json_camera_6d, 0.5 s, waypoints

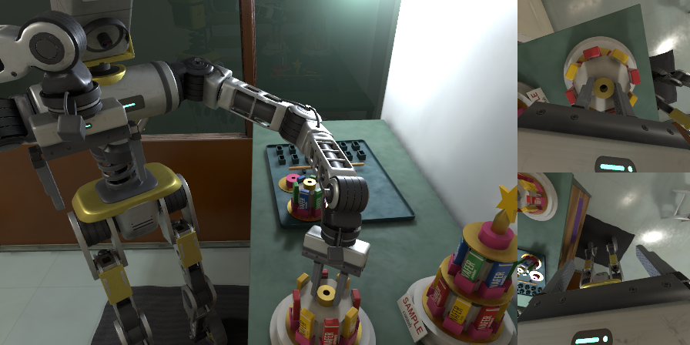R -237 19 536, 2 84 55, -82 33 -47, 110. L 131 233 688, -11 94 33, -87 -25 43, 34. Base. Camera 1525, -2 -84 -55
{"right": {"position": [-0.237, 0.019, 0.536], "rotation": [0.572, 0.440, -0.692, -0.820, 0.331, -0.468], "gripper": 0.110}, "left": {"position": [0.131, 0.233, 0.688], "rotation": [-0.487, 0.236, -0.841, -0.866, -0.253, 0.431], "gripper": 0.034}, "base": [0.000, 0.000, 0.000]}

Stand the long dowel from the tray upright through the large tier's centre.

{"right": {"position": [-0.237, 0.019, 0.536], "rotation": [0.572, 0.440, -0.692, -0.820, 0.331, -0.468], "gripper": 0.110}, "left": {"position": [0.131, 0.231, 0.687], "rotation": [-0.487, 0.235, -0.841, -0.866, -0.252, 0.431], "gripper": 0.056}, "base": [0.000, 0.000, 0.000]}
